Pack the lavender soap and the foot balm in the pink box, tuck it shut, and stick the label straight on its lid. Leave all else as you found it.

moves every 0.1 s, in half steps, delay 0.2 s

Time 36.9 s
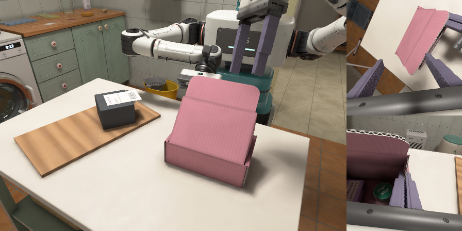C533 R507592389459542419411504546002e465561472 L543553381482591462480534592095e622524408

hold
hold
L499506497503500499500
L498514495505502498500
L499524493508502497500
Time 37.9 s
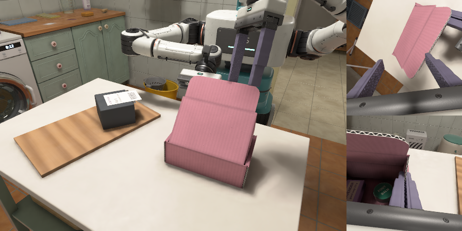C533 R507592389459541419411504546002e465561472 L543560381481590462480535592095e625528406

L506526516476500510500
R500500500500500500520 L507528514476500510500
L505526509482500508500
R502498501501498498500 L504520506488500504500
R506494507e499490502 L501512503495500502500
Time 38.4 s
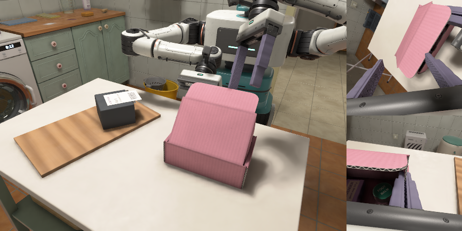C533 R507593389459540418412503546002e465562471 L545566385472578443476552582095e634531404

R508490516e499474502
R512488529e502466501
R514484538e504462500
R507482542504498495500e494458515
R489486541508496490500e471466540
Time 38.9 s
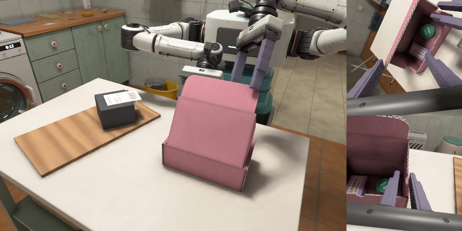C533 R510589395460541418411504546022e465555472 L545567385472577442476552582095e635531404

R462490540512492486500
R445494533517490481500
R442502510518488477500e440518603
R448506480518488477500e459524578
R451512447517488479500e481518542
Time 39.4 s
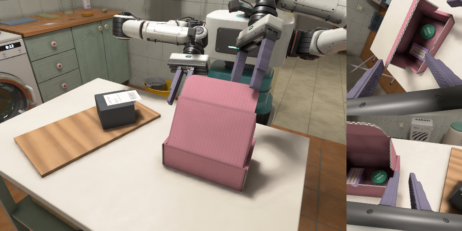C533 R500587403473556421409512540022e452552493 L545567385472577442476552582095e635531404

R457516421517488479500e494510508
R457518411517488479500e504508484
R460518410516488478500e515504465
R467520413516488478500e523506451
R475520418517488479500
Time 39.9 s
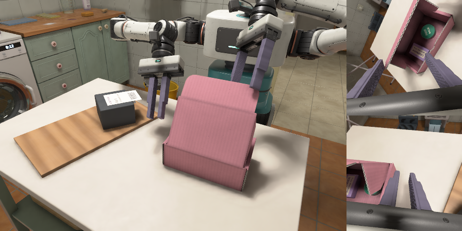C533 R487591384496571430409526532022e451555494 L545567385472577442476552582095e635531404

R501524429517488479500
R529528441517488479538
R556532454517488481500
R572532463515490480500
R575532464516490478500
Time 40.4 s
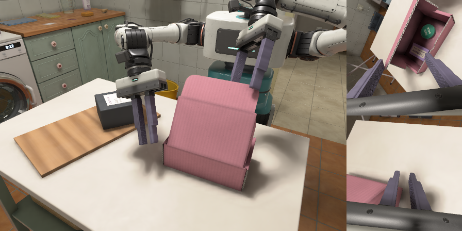C533 R490598365519580444412540527022e462558476 L545567385472577442476552582095e635532404

R575532464517488479500
R571530469517488481500
R563526479513492484500
R542514498506496490500
R522504516
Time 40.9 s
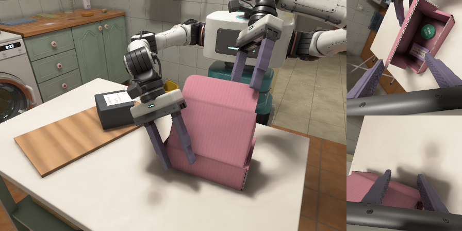C533 R510606357540582459419553525060e480562459 L545567385472577442476552582095e635532404

R509500521500500500500
R506502518
hold
hold
hold
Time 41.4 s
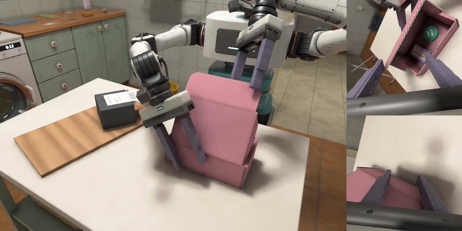C533 R514607361542582460419554525060e476563461 L545567385472577442476552582095e635532404

R499498502500502500500 L503504499495502502500
R498498506500506500500 L504510500492506503500
R498498506500508500500 L506518502490508504500
R498500506500508500500 L504526500490508504500
R498500504 L503532499
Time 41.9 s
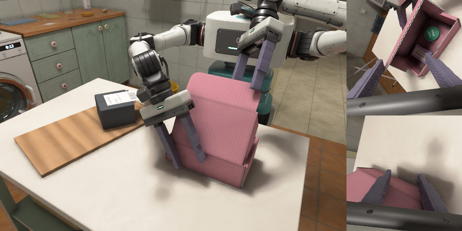C533 R513606361540582458420554528060e474563463 L546569385468573439477556579095e638534404

L500534496
L495534491e500510494
L494532489504500500500
L493530486510500496500
L491530481515500491500
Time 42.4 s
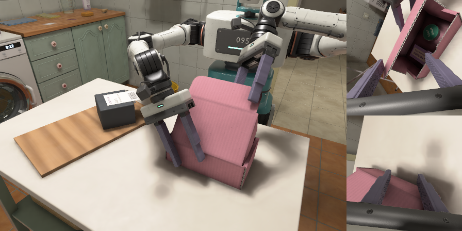C533 R513606362539582458421554530060e473563464 L546578384466571439478557579095e639537402

L489528480522500488500
L490528483530500486500
L489530485533502483500
R513502501501498498500 L486534486535502484500
L486532486535502484500
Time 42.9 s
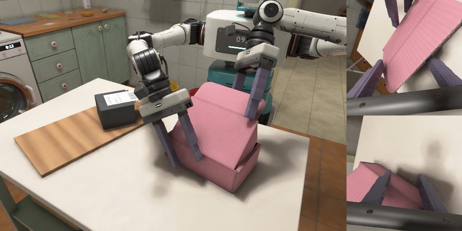C533 R512606362539582457421554531060e473563464 L544584379477586455483542589095e633539401

L493524486533502483500
L495528491530500486500
L500530496524498490500
L504532502521498491500
L506528507520498489500
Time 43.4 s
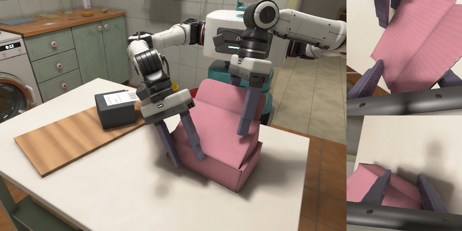C533 R513606362540581457421554530060e473563464 L541590377488597479489520597096e622542401

L508528512520498489500
R498502499 L506522511518498492500
hold
hold
L503518503
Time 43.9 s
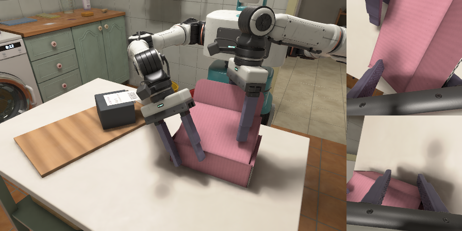C533 R513606362540581458421554530060e473563464 L542592378495599488490511599096e617543402

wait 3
R499502497
hold
hold
L503508503
L503496503
L503478503
L502462505
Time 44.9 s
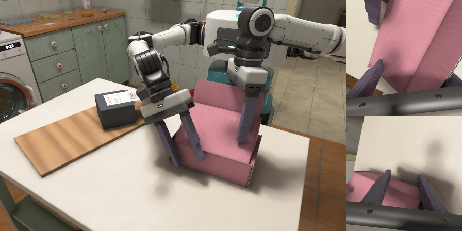C533 R513606362540581458421554530060e473563464 L543592378495599489490511599096e617542402

L500454506504500500500
L498452506500504500500
L495456507494514500500
L491460507487524499500
L486464507483530499500
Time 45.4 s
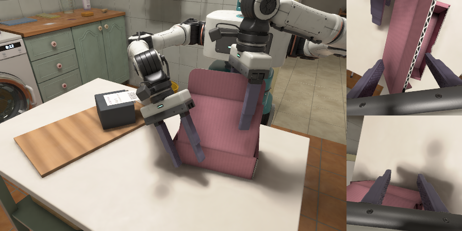C533 R513606362540581458421554530060e473563464 L543582379495599491492509599095e615537404

L486464507483532499500
L486464507483532499500
L485466509482532501465
L485466509482530501500
L486466507485530500500
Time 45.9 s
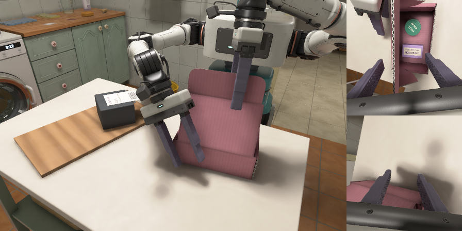C533 R513606362540581458421554530060e473563464 L539571382491597477521524595095e615532406

L486472507487524499500
L490480504491516501500
L495490502496510500500
hold
hold
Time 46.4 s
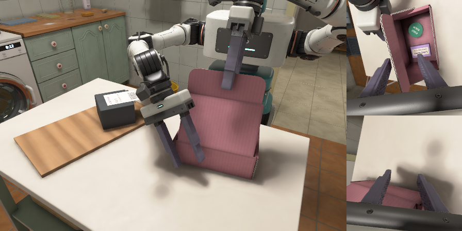C533 R513606362540581458421554530060e473563464 L536564383484593468541536584060e616529407

hold
hold
L502500501500492500470
L503498503500486500500
L503494503500484500500
L502494501500484500500
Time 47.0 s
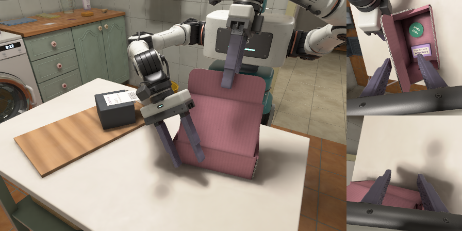C533 R513606362540581458421554530060e473563464 L536564384486593467537536586054e615528408

L502498501500490500500
L500500500
hold
L500500500500500500470
hold
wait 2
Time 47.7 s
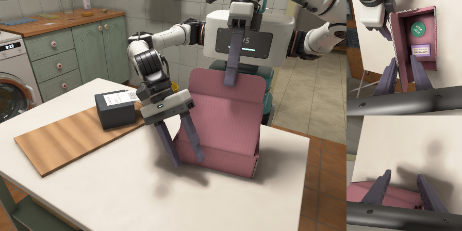C533 R513606362540581458421554530060e473563464 L536563384488593466530536588030e614527409

hold
hold
L500500500498500499500
L500504504493500501500
L504508510486500503500
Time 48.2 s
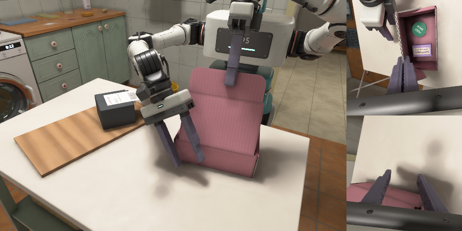C533 R513606362540581458421554530060e473563464 L536563384488593466530536588002e614527409

L508514518477500508500
L510518524470502509500
L508522527468504510500
L508524527465504511500
L509526525465502511500e517494501
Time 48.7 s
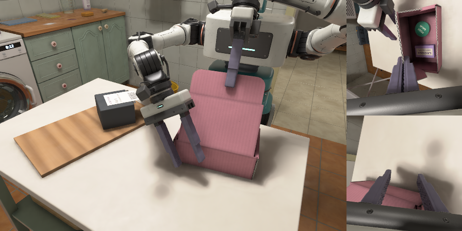C533 R513606362540581458421554530060e473563464 L538567389480582446528557577002e622527407

L509526521467502512500
L508528518467504512500
L508532516465504511500
L506532516465504511500
L505532513467504512500
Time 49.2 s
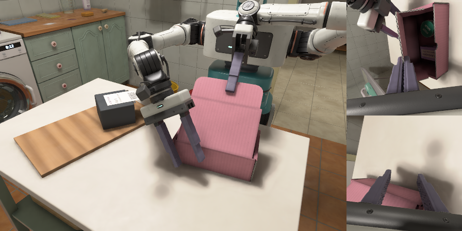C533 R513606362540581458421554530060e473563464 L541575395469556423521583552002e624527406

L506534511467506512500e461492510
R504500500500498500500 L505534509467506512500e447476523
R508500501500496500500 L505524504469504513500e434472533
R510502502500494500500 L502514496469502513500e425476540
R510500502500494500500 L496492488466502514500e427474545
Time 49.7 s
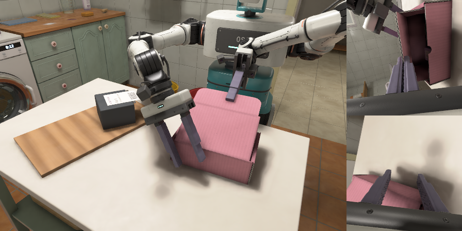C533 R514606362540581458421554529060e474563463 L542583398459525412510597522002e612525411

R510500502500494500500 L491474481466500514500e434472550
R510500502 L488462471470498514500e450474548
R508500501500498500500 L484460465474500511500e464478539
L487468469482500508500e480482528
R502500501 L491478479492498503540e492484520
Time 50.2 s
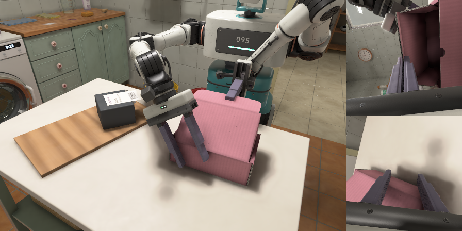C533 R516607362542581460420554525060e475563463 L539577392457494410497600494002e597518423

R502500501500500500500 L494488489497498501540e497490512
R500500500 L498496495497500501540
L501502498498500499540
L502502501500500500540
L499500502500500500540
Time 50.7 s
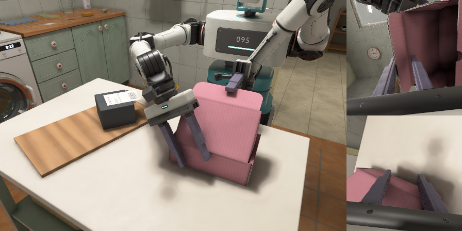C533 R516607362542581460419554525060e475563462 L538574389457489410496599490043e596515426

L500500500500500500530
hold
hold
L504500506506498502500
L508496512514496504500
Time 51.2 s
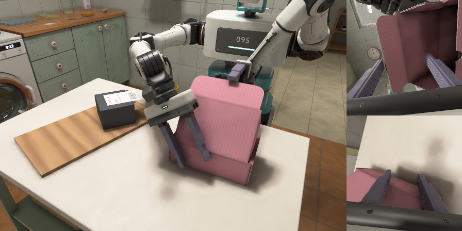C533 R516607362542581460419554525060e475563462 L538574389457489410496599490095e596515426

L516492520522496505500e533468509
L522490526528494505500e542456519
L525490530532494507500e551460513
L525492530532494507500e559472499
L525492530533494505500
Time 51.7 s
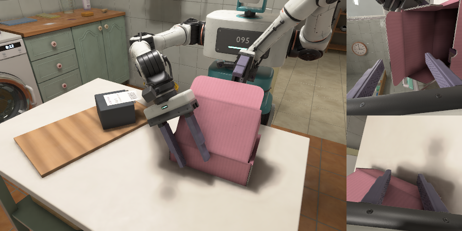C533 R516607362542581460420554525060e475563462 L543572394461508408491599512095e605507428

L523490527533492505500
L520488519534492507500
L515486511534494507500
L510480498532494507500e573510476
L508476486532494507500e569518475
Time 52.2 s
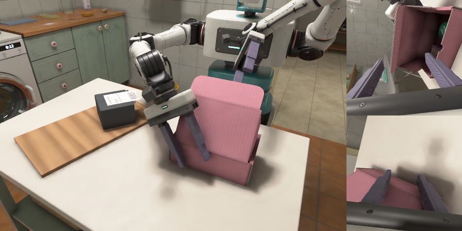C533 R516607362542581460420554525060e475563462 L549569401466535413484589542095e624504425

L506474476532492507500
L501470470532492507500
L500470470532494507500
L501470470532494507500
L501476477526496504500
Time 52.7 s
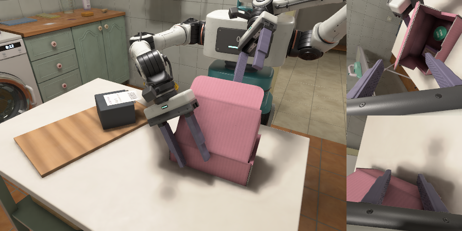C533 R516607362542581460420554525060e475563462 L550561395469559425476571566095e640509419

L501484483518496503500
L499492491
L499498497502500501500
hold
hold
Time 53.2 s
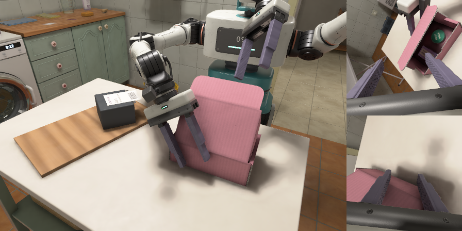C533 R516607362542581460420554525060e475563462 L550557391469569434472560575095e644511418

L500500500
hold
R501498503
hold
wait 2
L496496494502500501500
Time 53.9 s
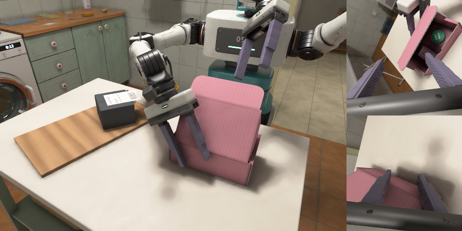C533 R517606363542581460419554525060e474563463 L550557391469568434472560575095e644511418

L495492487504500500500
L491486475508502497500
L488482467509502495500
L488490471509500495500
L490500476505500498500
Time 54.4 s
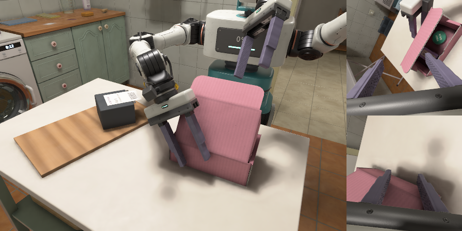C533 R516606363542581460419554525060e474563463 L548554386470572438474556578095e642512416

L492510482
L493514486
L497518497497500501500
L503518508495500502500
L508518512492500503500e513498505
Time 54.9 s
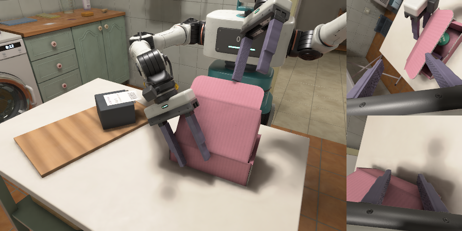C533 R516606363542581460420554525060e474563463 L546557382470574439475555579095e640514415

L508520512492500503500
L506524511492500503500
L504526510492500503500
L503522508495500502500
L502516505497500501500
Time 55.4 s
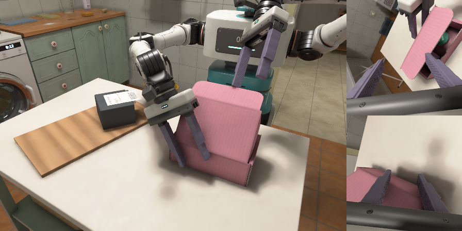C533 R516606363542581460420554525060e475563463 L547563385468568434473560575095e643514415

L502510501
hold
hold
hold
L500508500497500501500
L502514501
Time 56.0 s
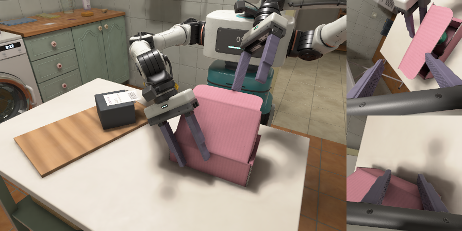C533 R516606363542581460420554525060e475563463 L548565386467567434473560575095e643515415

L501522503495500502500
L503528503492500503500
L501532503492500503500
L500534500493500501500
L499534497493500501500e489504495
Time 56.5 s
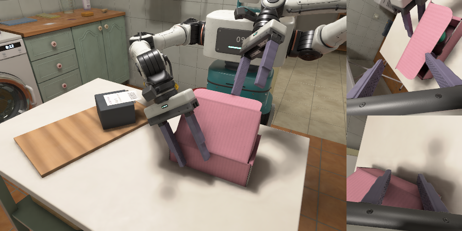C533 R516606362542581460420554525060e475563463 L549570387465564431472563573095e644517413

L497534492
L495532487503500497500
L492530482514498493500
L491528479522498490500
L491526481527500487500
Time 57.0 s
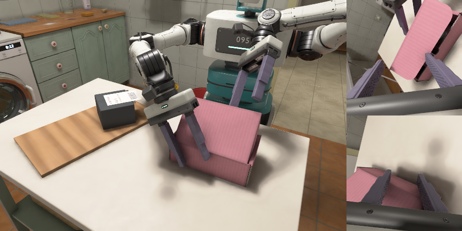C533 R516606362542581460420554525060e475563463 L548578386466564432472563573095e641519411

L492524484530500486500
L491522485530500484500
L491520485530500484500
L492520484532500485500
L494520484532498485500
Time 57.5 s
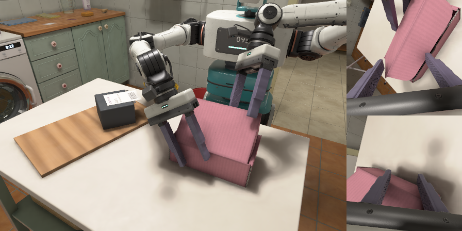C533 R516606362542581460420554525060e474563463 L546585382476585453480543588096e636524408

L495520487530498486500
L495520491522500488500
L498522495517500490500
L502524501516498492500
L504526506518498492497
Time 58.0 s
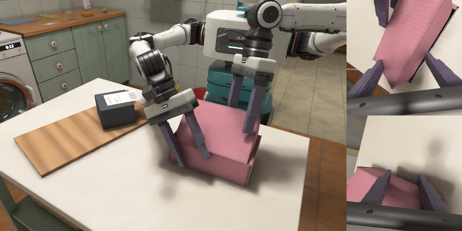C533 R516606362542581460420554525060e475563463 L544590379489597478485520597096e625529406

L505520509516498494500
L505516509513498495500
hold
hold
L500506500
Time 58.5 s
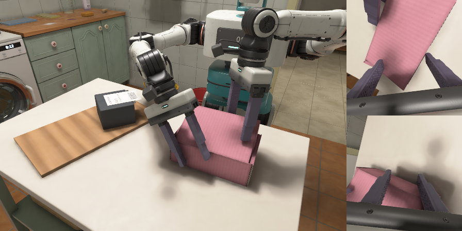C533 R517606363542581460419554525060e475563463 L545594381496600491486508599094e621532405

hold
hold
hold
L503506503503498499500
L505508504505498498500
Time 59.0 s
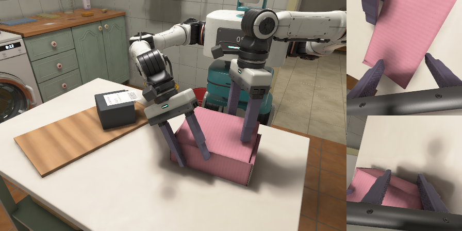C533 R517606363542581460419554525060e475563463 L545594381496600491486508599093e621532405

L507510509510498496503
R498500499 L508512512516498494500
R490494498 L508516512521498491500
R477486499 L507518509524498490500
R459474505499502502500 L502518505514500493500
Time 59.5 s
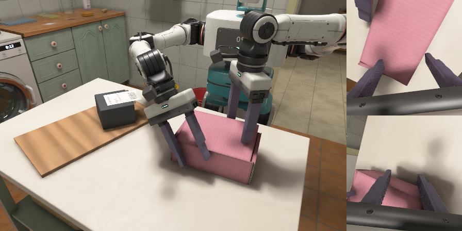C533 R516606363542582460419554525060e475563463 L547596383501600503485497599096e617535404

R445464512498502504500 L501518503
R435458527497500507500 L501518503501500498500
R435462538497498512500 L502520501
R459478526
R486494507499498502500
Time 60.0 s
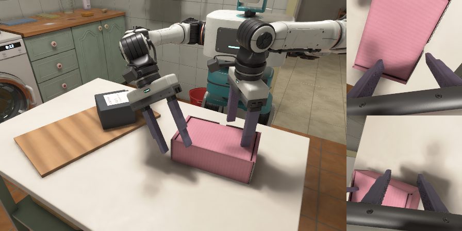C533 R501596368537583458417550524060e467558469 L547598384504600508484493599096e614537404

hold
hold
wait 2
R500504496
hold
hold
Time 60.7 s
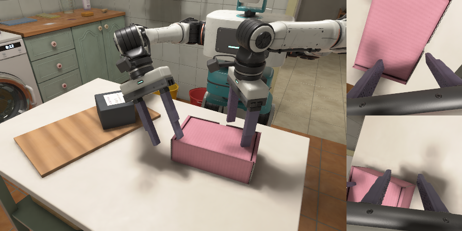C533 R499595369537583458416549523060e467558470 L547598384504600507484494599096e614537404

hold
R476488527499500508500 L502510501506494502500
R453476556496498514467 L499498502503488508500
R451474577494496515500 L497480501501480513500e533486499
R462482586494496515500 L493462501499472519500
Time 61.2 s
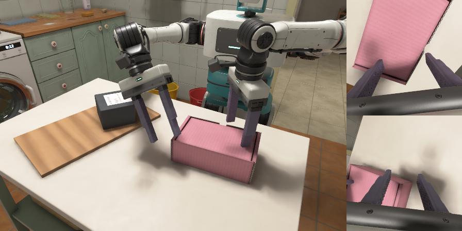C533 R494593375532584457413545522060e461556476 L547598384501600507480493598096e617536404

R467484590496496516500 L487454505498468521500
R467486590496496514500 L480458511496468520460
R469486591496496514500 L472468516496470520500
R468486593496498514500 L463472521495470522500
R469486591496496514500 L460476524495468522500
